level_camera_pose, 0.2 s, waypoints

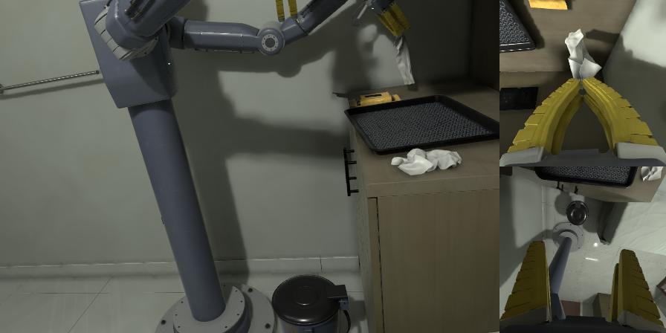R 93 24 987, 0 100 0, -9 0 -100, 110. L 497 138 1307, 56 83 -1, 2 -1 100, 0. Camera 1252, -7 37 92, 98 18 0
R523506497500600500491500400110 L624535577556583499502499600000

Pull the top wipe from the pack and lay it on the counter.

L624534576556583499520488597000
